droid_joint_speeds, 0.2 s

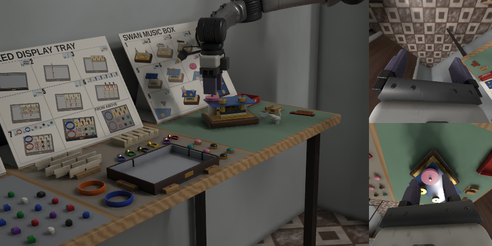R joints 38 79 -42 72 83 -84 90, 428 -688 107, 0 0 -100, -98 18 0, 50. L joints 88 10 -82 91 88 -97 81, 497 -48 232, 0 0 -100, 0 -100 0, 94. Torso joints 367. Base. Camera 1998 -544 479, -95 -14 -29, -14 99 -3

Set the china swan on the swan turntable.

[-0.05, 0.10, 0.02, 0.43, 0.04, -0.03, 0.06, 0.60, 0.00, 0.00, 0.00, 0.00, 0.00, 0.00, 0.00, 0.00, 0.000, 0.000, 0.000, 0.00]
